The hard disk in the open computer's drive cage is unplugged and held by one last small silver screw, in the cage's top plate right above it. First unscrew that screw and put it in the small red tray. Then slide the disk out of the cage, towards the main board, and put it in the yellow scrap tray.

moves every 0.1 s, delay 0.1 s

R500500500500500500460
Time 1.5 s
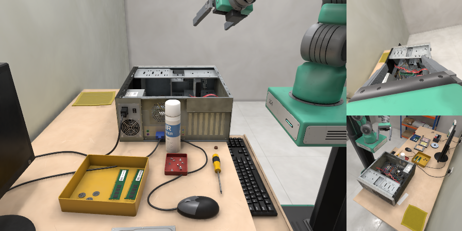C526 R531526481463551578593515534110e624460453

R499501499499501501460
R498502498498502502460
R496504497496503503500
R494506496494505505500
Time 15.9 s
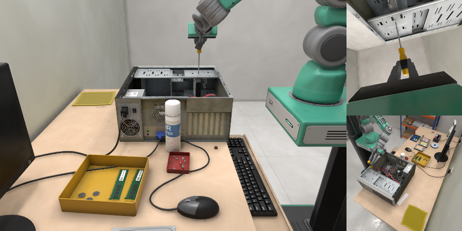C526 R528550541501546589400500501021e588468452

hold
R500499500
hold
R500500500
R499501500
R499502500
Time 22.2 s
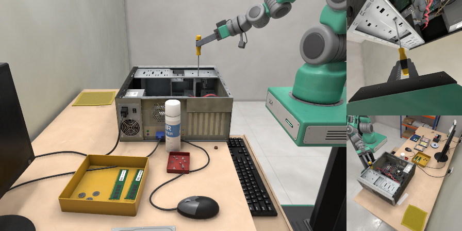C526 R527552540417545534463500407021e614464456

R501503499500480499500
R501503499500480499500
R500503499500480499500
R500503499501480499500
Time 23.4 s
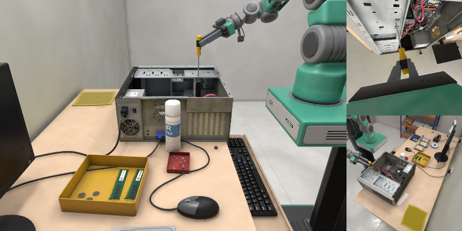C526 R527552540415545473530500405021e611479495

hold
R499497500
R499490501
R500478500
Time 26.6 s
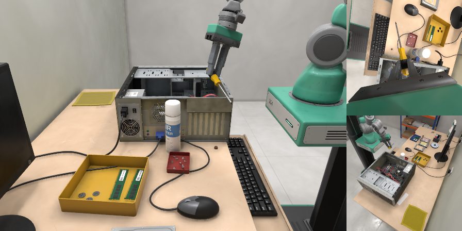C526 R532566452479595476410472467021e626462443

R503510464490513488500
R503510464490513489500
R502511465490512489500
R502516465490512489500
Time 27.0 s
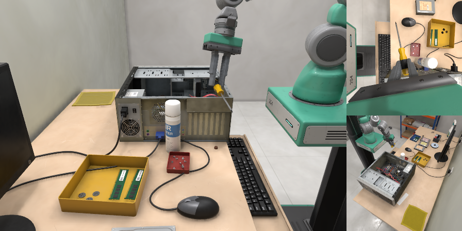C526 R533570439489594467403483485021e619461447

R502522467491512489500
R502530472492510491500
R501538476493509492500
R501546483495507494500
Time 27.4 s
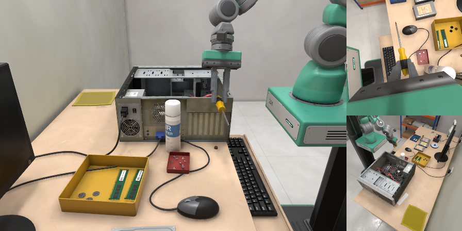C526 R534582427497591458400497501021e606463450

R501552488497505496500
R501554494
R500557498499501501500
R500554501e457522508
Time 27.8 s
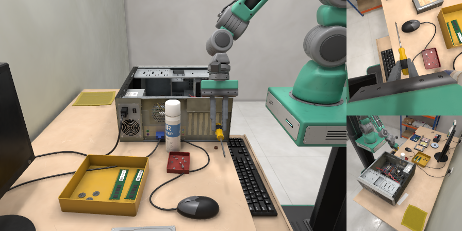C526 R534604423499589455400501506021e588469453

R500550502e460523508
R500541502e468522506
R500532502e477519504
R500522502e484514503
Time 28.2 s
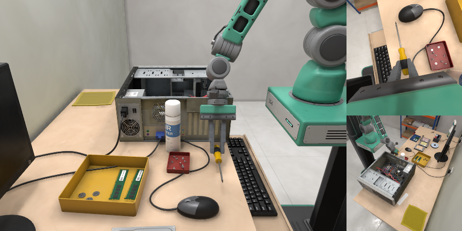C526 R535622423498589455400501506021e574478456

R500514501
R500507500500500500500
hold
hold
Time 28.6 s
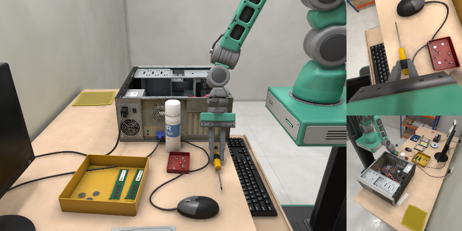C526 R534626424498589455400500506021e571481457

hold
R500502500
R499505499
R499506499
R499505499500500501519
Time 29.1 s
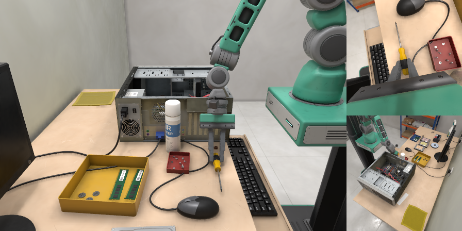C526 R534628423498589455400500506021e569482457

hold
hold
hold
hold
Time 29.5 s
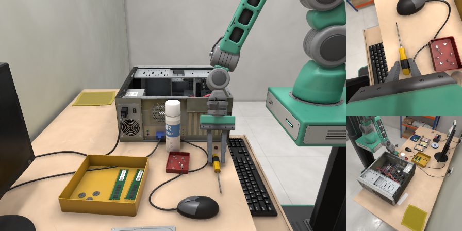C526 R534628423497589455400500506039e569482457

hold
hold
hold
R500495500500501499500
R500488500500502499500
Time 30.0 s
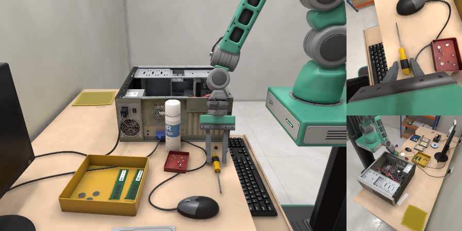C526 R534627423497589455400500507040e570482457

R499478500500503499500
R499470501500504499500
R500461501501504499500
R500453500501505498500
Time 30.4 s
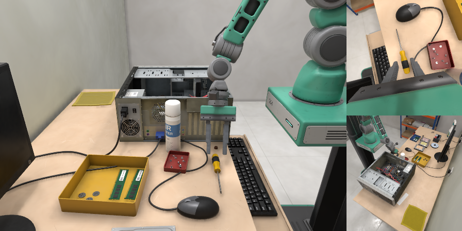C526 R534615423496590456401501512040e580474455

R500448500501506498500
R499446501500507498500
R498445505500508499500
R498448510500510500500
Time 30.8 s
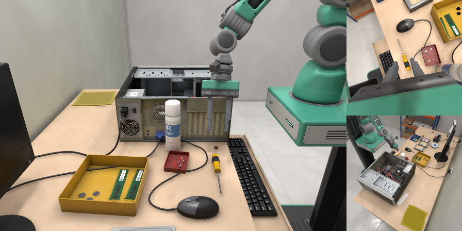C526 R533590425491590457403502523040e599464451

R497457516501513501500
R496466523501515503475
R495478529501516504500
R494487534501517506500
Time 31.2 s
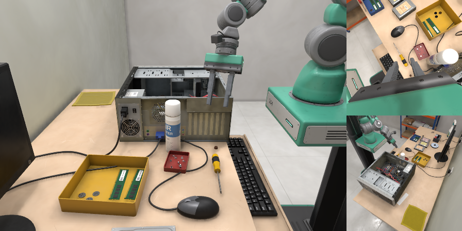C526 R532578433480590461409498542040e616461448

R494494537501518507500
R495498538501518507500
R495499538501518507500
R494499538502518508500
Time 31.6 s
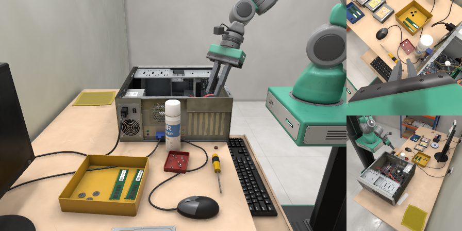C526 R530577449462587469424489564015e623461444

R494499538502518508500
R495499539502518508500
R495499540501518507500
R495499541501518506500
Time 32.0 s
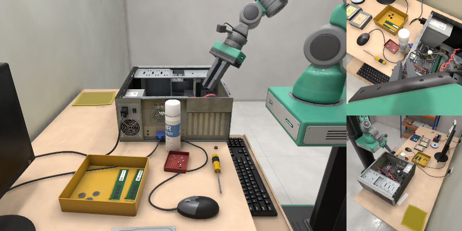C526 R528576465446582483444480581015e625462441

R496499541501518505500
R496499542501519503500
R497500541500520501500
R498500540499519498500
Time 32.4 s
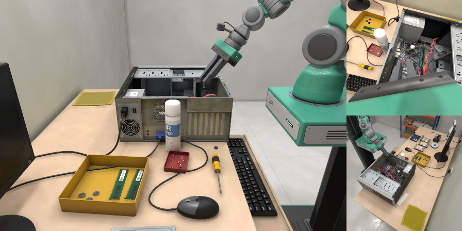C526 R527576485440580501472478593015e623462441

R499500539497518495500
R499500537496518493500
R500502534495517491500
R501502532495516490500
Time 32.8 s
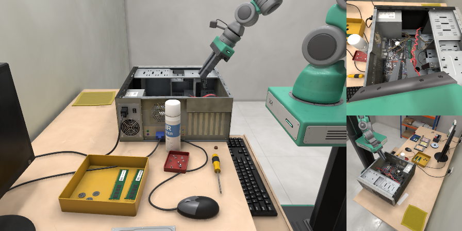C526 R527576498448585508492485599015e618461446

R501501532495516490500
R500500532495516490500
R500501531494515490500
R501501530494515490500
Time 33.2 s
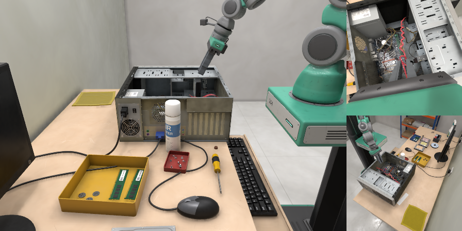C526 R527576511463592510512494599015e610461454

R502501531495516489500
R501500530495516489500
R500501530494515490500
R501501530494515490500
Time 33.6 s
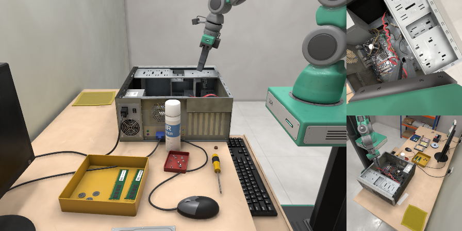C526 R528577526482598507536500593015e600464464

R501500530495515490500
R501500529495515490500
R501503526495514491500
R501506523496512492500
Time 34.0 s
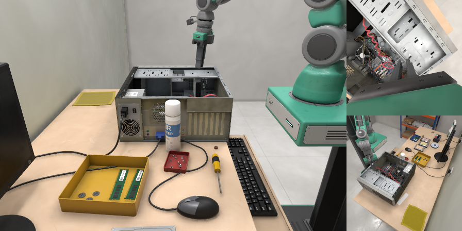C526 R528578537496600502555501583015e591469474

R500511515497507494500
R500515508499504497500
R500515503
R500512501
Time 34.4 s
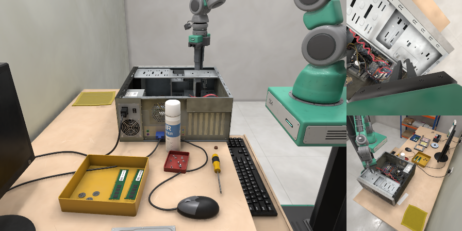C526 R529583540500600500560500580015e586474480

R500507500500500500500
hold
hold
hold
R500505499500501500500
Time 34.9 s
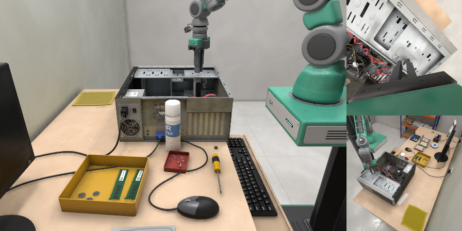C526 R528584540500600500560500580015e586475480

R500510499
R500512499500501500500
R500510499501501501500
R500508499
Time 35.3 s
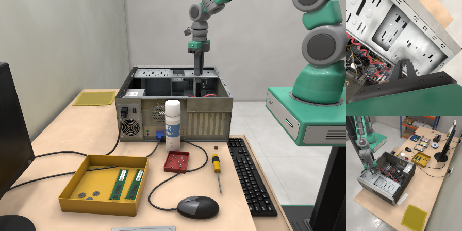C526 R529589540500600500561500579015e585476481

R500507500
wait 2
R500502500
R500501500500500500485
hold
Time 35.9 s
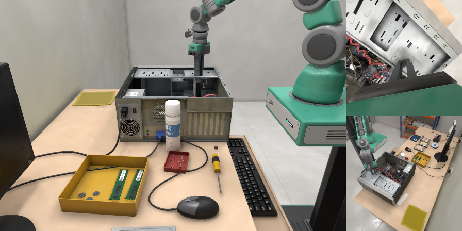C526 R529590540500600500561500579015e585476481

hold
hold
hold
hold
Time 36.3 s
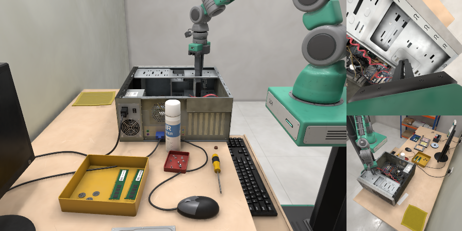C526 R529590540500600500561500579006e585476481

hold
R500501500500497500500
R500501500500490500500
R500501500500471500500
R500501500500453500500
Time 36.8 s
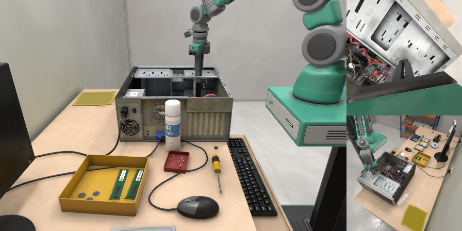C526 R529590540500600500552500585006e585476481

R500501500500444500500
R500501500500441500500
R500501500500441500500
R500501500500441499500
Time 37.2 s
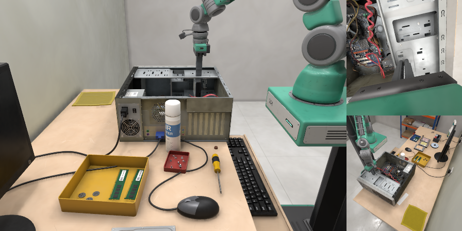C526 R529590540500600500476499597006e585476481

R500501499500441499500
R500501499499441500500
R500501499499441500500
R500501499500441500500
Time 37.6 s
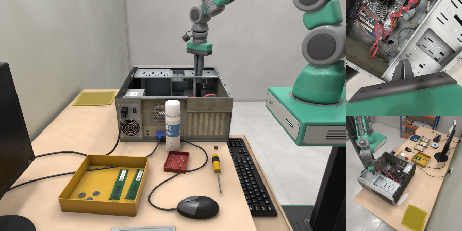C526 R528590540500600500412499548006e585476481

R501501499500442499500
R501501499499442499500
R501501499499442499500
R501501499500442500500
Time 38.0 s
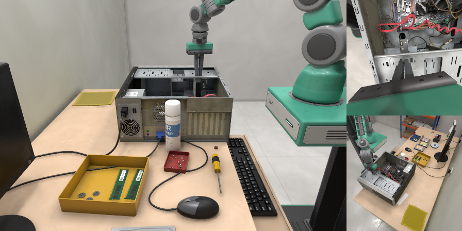C526 R528590540500600500410500456006e585476481

R501501499500442500500
R501501499500442499500
R501501499500443499500
R502501499500442499500
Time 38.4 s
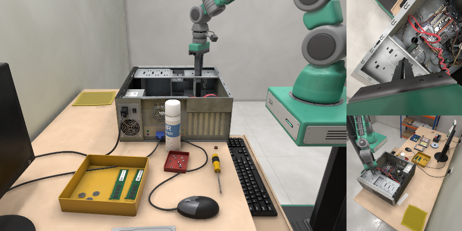C526 R528590540500600500462500408006e585476481

R502501499500441499500
R502501500500442499500
R502500500500443499500
R501500500500442499500
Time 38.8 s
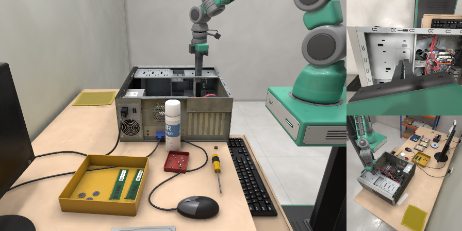C526 R528590540500600500543500410006e585476481

R501500500500442500500
R501500500500442500500
R501500500500443500500
R501500500500443500500
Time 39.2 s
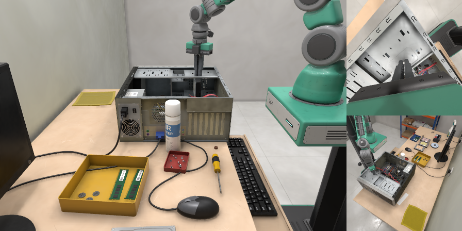C526 R528590540500600500598500482006e585476481

R501500501500442500500
R501500501501445500500
R501500501501461500500
R500500500500480500500
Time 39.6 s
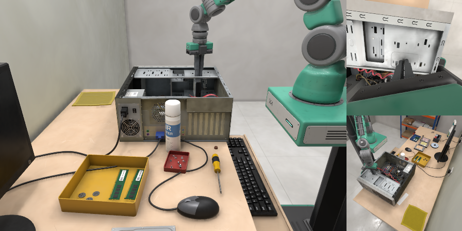C526 R528590540500600500586500552006e585476481

R500500500500492500500
hold
hold
R500500500500501500510
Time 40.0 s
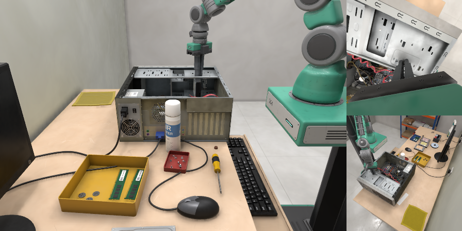C526 R529590540500600500582500558006e585476481

R500500500500501500507
hold
hold
hold
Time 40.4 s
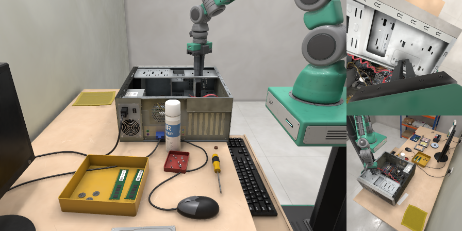C526 R529590540500600500582500557013e585476481

R500500500500503500500
R500500501500510500500
R500500500500528500500
R500500500500547500500
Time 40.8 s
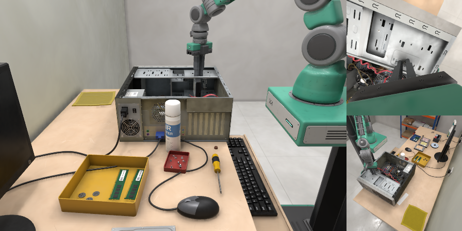C526 R529590540500600500591500541013e585476481

R500500500500556500500
R500500500500558500500
R500501500500559500500
R500500500500558500500
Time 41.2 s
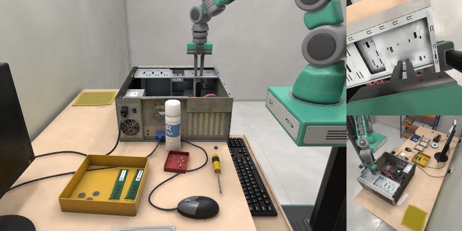C526 R529590540500600500596500471013e585476481

R500500500500558500500
R500500500500558500500
R500500500500558500500
R500500500500558500500
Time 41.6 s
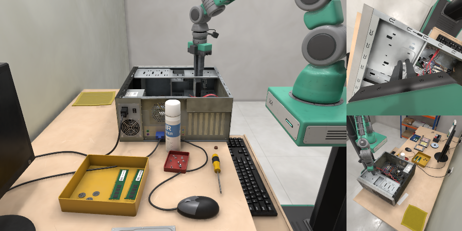C526 R529590540500600501542501409013e585476481

R500500500500558500500
R500500500500557501500
R500500499500557501500
R500500500500558500500
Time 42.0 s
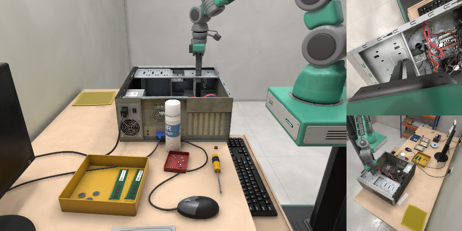C526 R529590540500600501462501408013e585476481

R500501500499558500500
R500501500499558500500
R500500500500559500500
R500500500501558500500
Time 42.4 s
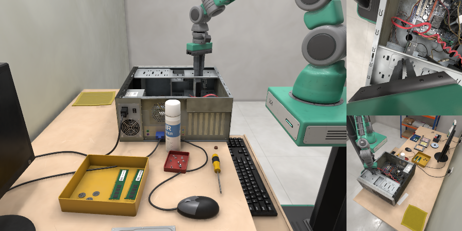C526 R529590540500600500403500477013e585477481

R500501500500557500500
R500501500500558500500
R500501501500558500500
R500501501500555500500
